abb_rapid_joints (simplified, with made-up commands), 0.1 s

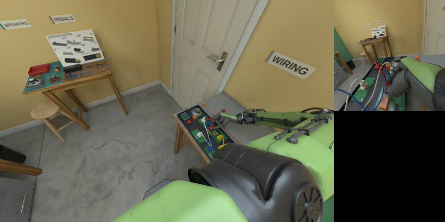R joints -50 79 71 54 110, 295 -471 46, 2 73 -69, 100 -3 0, 3, tips 15 35 124, 16 60 125, 7 45 63, -10 43 55. Torso joints 708. Base. Head -29 52. Camera 116 -36 655, 55 -30 -78, -48 -88 0
MoveAbsJ [-49.9,78.6,71.3,53.8,109.8], v10, fine, tool0;
g_MoveTo 2.5;
Set_thumb [15.3,34.9,124.2];
Set_index [15.8,60.0,125.5];
Set_middle [6.7,44.9,62.8];
Set_ring [-10.0,43.2,55.4];
Set_torso [708.2];
Set_base [0.0,0.0,0.0];
Set_head [-28.6,51.5];

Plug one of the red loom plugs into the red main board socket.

MoveAbsJ [-50.0,78.3,71.8,53.0,109.5], v40, fine, tool0;
g_MoveTo 0.0;
Set_thumb [18.3,59.4,114.2];
Set_index [20.6,34.9,114.6];
Set_middle [6.6,45.0,63.0];
Set_ring [-10.0,42.8,55.8];
Set_torso [709.9];
